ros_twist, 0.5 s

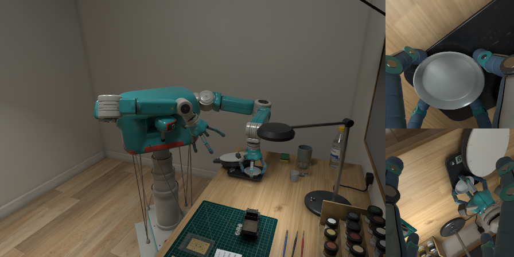R 392 156 201, 2 52 -86, 30 81 50, 126, tips 0 -73 123, 72 0 123, 0 72 123, -72 0 123. L 442 356 32, 0 -1 -100, -59 -81 1, 73, tips 0 44 123, 43 0 123, 0 -43 123, -42 0 123. Camera 1367 -229 666, -89 28 -35, 32 95 -5

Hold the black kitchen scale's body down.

right_twist: {linear: {x: -0.011, y: 0.057, z: -0.069}, angular: {x: 0.33, y: 0.03, z: -0.19}}
right_gripper: {position: 0.126}
right_thumb: {thumb_x: 0.000, thumb_y: 0.000, thumb_z: 0.000}
right_index: {index_x: 0.000, index_y: 0.000, index_z: 0.000}
right_middle: {middle_x: 0.000, middle_y: 0.000, middle_z: 0.000}
right_ring: {ring_x: 0.000, ring_y: 0.000, ring_z: 0.000}
left_twist: {linear: {x: 0.000, y: 0.000, z: 0.030}, angular: {x: 0.00, y: 0.00, z: 0.00}}
left_gripper: {position: 0.086}
left_thumb: {thumb_x: 0.000, thumb_y: 0.008, thumb_z: 0.000}
left_index: {index_x: 0.011, index_y: 0.000, index_z: 0.000}
left_middle: {middle_x: 0.000, middle_y: -0.011, middle_z: 0.000}
left_ring: {ring_x: -0.011, ring_y: 0.000, ring_z: 0.000}
